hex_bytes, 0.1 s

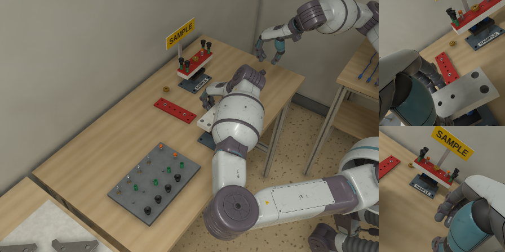R 316 883 1145, 0 100 0, -80 0 59, 28, tips 21 34 153, 34 82 155, 9 82 154. L 110 965 936, 1 100 0, 80 -1 -60, 50, tips 20 -23 153, 34 -93 154, 9 -94 155. Camera 1123, 0 75 66, 100 0 0

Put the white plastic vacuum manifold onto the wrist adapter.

801801800800800800C248008008008008008008008008007FF801822800800800B39800800800800800800800800800
